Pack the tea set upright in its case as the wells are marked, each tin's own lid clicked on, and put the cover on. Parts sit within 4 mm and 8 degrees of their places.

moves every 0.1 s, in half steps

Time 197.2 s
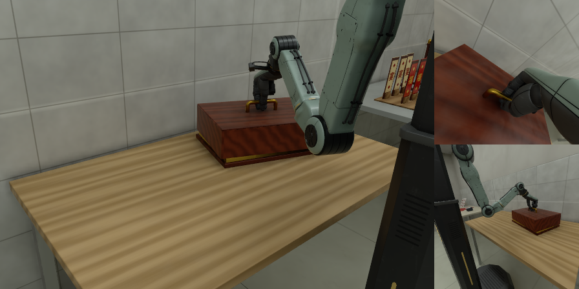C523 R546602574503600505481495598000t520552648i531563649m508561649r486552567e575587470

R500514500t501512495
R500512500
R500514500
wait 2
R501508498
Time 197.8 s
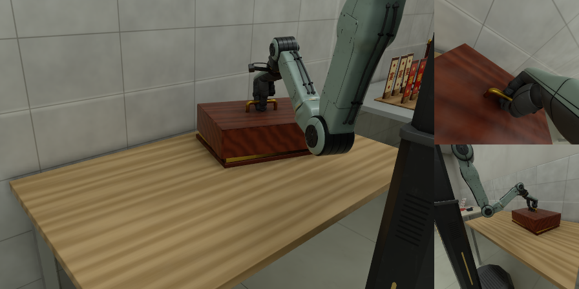C523 R546602574503600505481495598000t520552647i531563649m508562649r486552567e575587469

R501502498
R500494500
R501488498
R501480498
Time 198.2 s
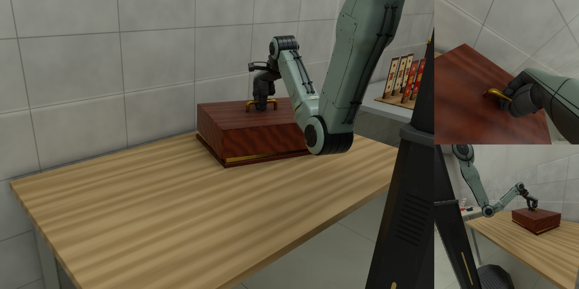C523 R546602574503600505481496598000t520552647i531563649m508561649r486552567e575587470

R500478500
R500478500
R500484500
hold
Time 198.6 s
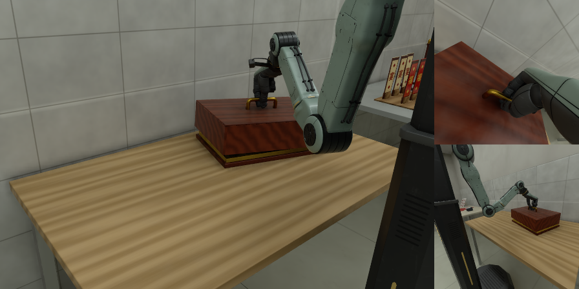C523 R546599574503600505481496598000t520552648i531563649m508562649r486552567e574586471

hold
hold
hold
hold
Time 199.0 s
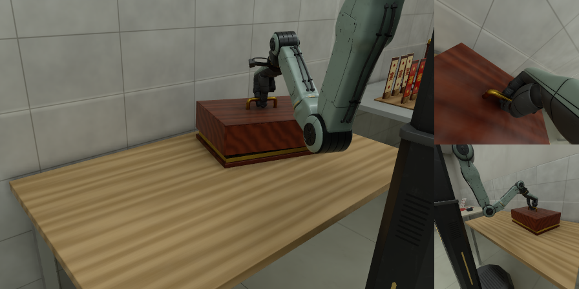C523 R546599574503600505481496598000t520552648i531563649m508561649r486552567e574586471

hold
hold
hold
Rt502512495
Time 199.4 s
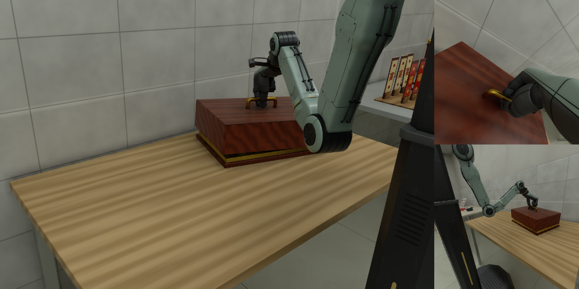C523 R546599574503600505481496598000t520552648i531563649m508562649r486552567e574586471

hold
Rt502513495
hold
R501492498
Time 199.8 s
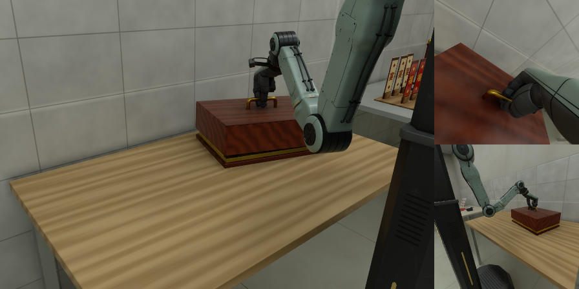C523 R546599574503600505481496598000t520552647i531563649m508561649r486552567e574586471

R503492500
hold
R503494500500498500500
R504494501
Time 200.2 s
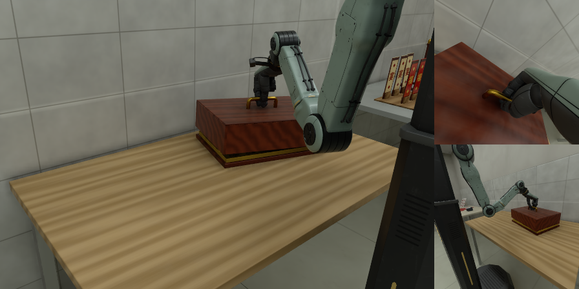C523 R546598574503600505480496598000t520552647i531563649m508561649r486552567e574586472

R504496501t503513495
R503496502
R502496501
R503496500
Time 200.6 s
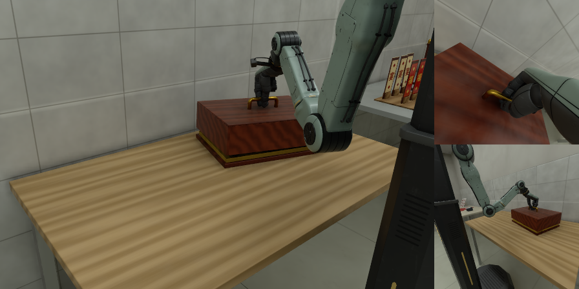C523 R547599575503600505480496598000t520552647i531563649m508561649r486552567e575586472

R501498498
R501500498
R498500499i498492497
R498502499
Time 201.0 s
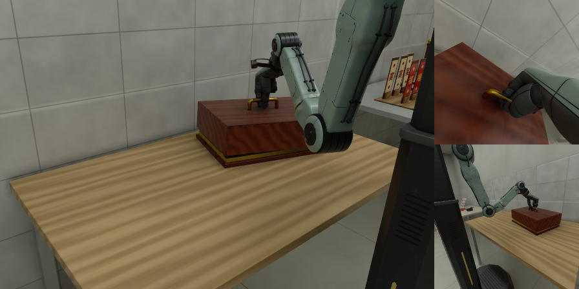C523 R547600575503600505480496598000t520552647i531563649m508561649r486552567e575586471

R501504498
R501504498
R501502498
R500504497
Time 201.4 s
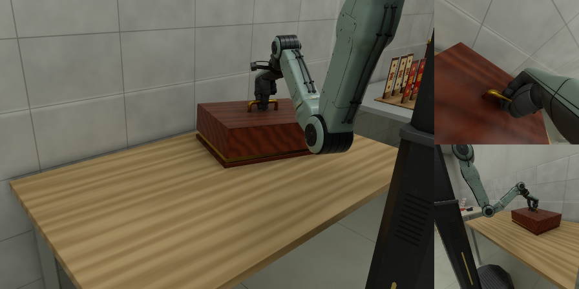C523 R547602575503600505480496598000t520551647i531563649m508561649r486552567e575587470

R498504499
R497504498
R495502496
R497502495
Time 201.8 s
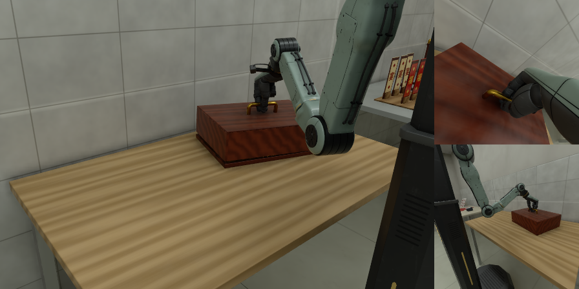C523 R546604575503600505480496598000t520551647i531563649m508561649r486552567e575587469

R497502498
R497500498
R498498496
R500498497
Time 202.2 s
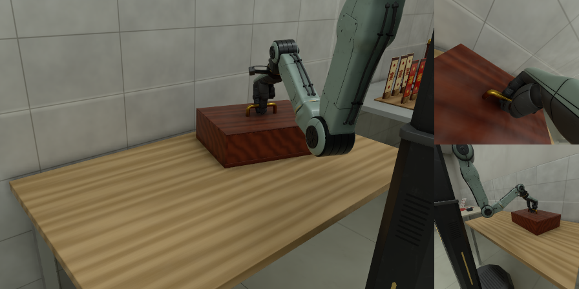C523 R546605574503600505480496598000t520552647i531563649m508561649r486552567e575587468

hold
hold
R501502498t502507498i499496499m500497499
Rt500499500i500499500m500499500
Ri500501500m500501500
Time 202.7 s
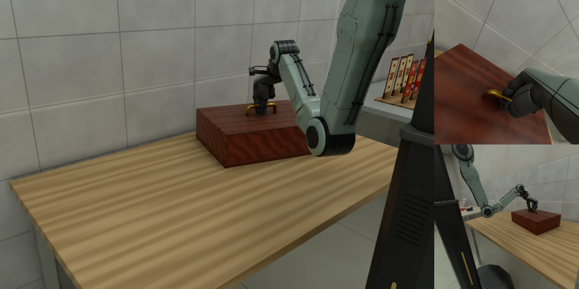C523 R546605574503600505480496598000t520550648i531564650m508562650r486552567e575587468

R498500499500498500500t500499500
Rt500499500i500501500m500502500
R501500498i500501500m500502500
Rt500495500i500505500m500505500r500500501
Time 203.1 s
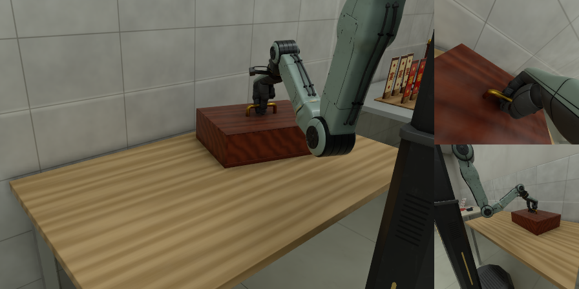C523 R546605574503600505479496598000t520549648i531565650m508564649r486552567e575587468

R500500500t499490500i500510499m500510500r500498505
Rt500487501i500512500m500513501r500499506
Rt500486501i500512501m500513501r500499506
Rt500486501i500511501m500512501r500499506
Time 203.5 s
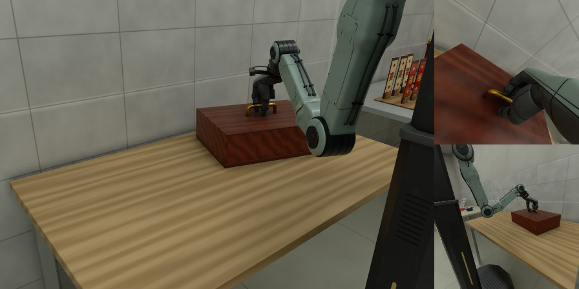C523 R546605574503600505479496598025t520535649i531579650m508578650r486550574e575587468

Rt500487500i500511500m500512500r500499506
Rt500487500i500511500m500512500r500498505
Rt500488500i500511500m500511500
Rt500488500i500511500m500511500
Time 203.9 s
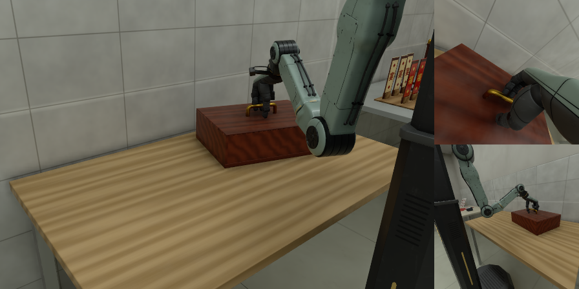C523 R546605574503600505479496598054t520519649i531593650m508593650r486548579e575587468

hold
Rt500496500
hold
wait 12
R500490500
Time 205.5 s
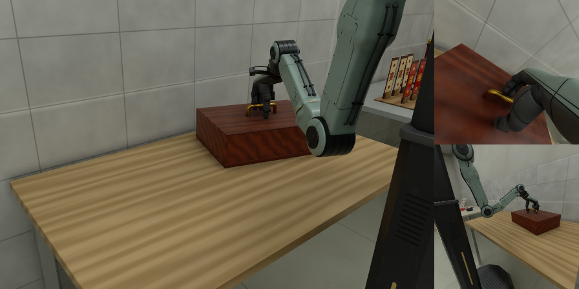C523 R546605574503600505479496598066t519514649i531598650m508599650r486548580e575587468

R499472502
R502450501
R504430498
R512420492
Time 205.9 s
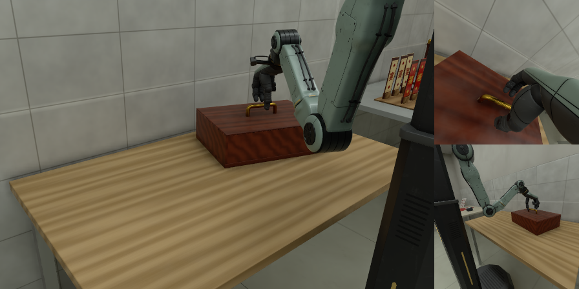C523 R546595574503600505479495598066t519514649i531598650m508599650r486548580e574586473

R519418482
R521432476
R518452481
R511472489
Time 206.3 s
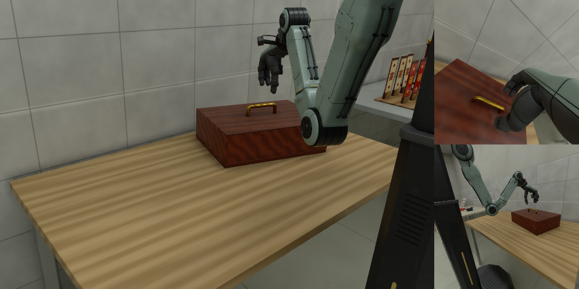C523 R550580570503600506479495598066t519514649i531598650m508599650r486548580e574584478

hold
hold
hold
hold
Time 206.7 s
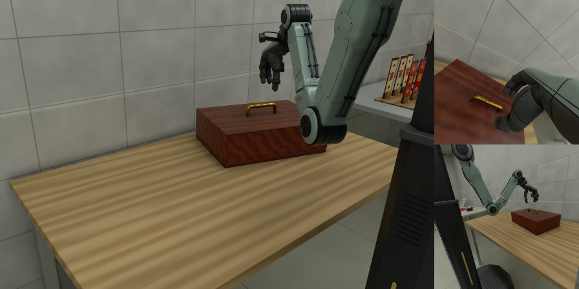C523 R551579569503600505479496598066t519514649i531598650m508599650r486548580e574584479

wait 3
R499500502
hold
R500500500
hold
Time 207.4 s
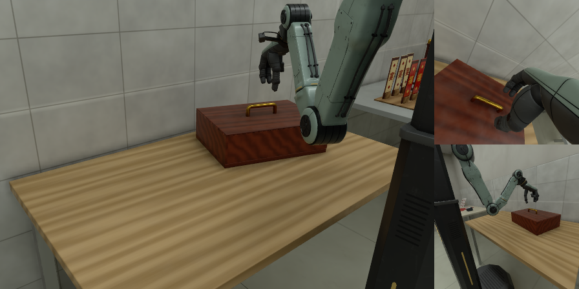C523 R551579569503600505479496598066t519514649i531598650m508599650r486548580e574584480

hold
hold
hold
hold
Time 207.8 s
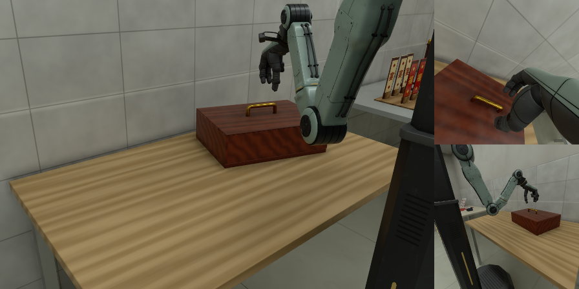C523 R551579569503600505479496598066t519514649i531598650m508599650r486548580e574584480

hold
hold
hold
hold
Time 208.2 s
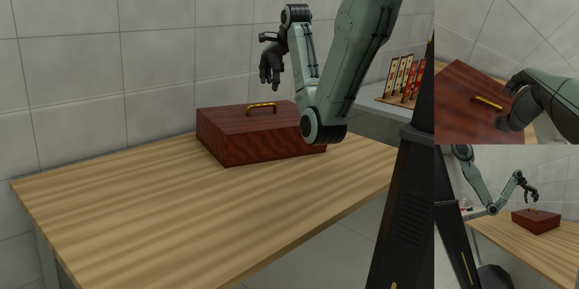C523 R551579569503600505479496598066t519514649i531598650m508599650r486548580e574584480

done
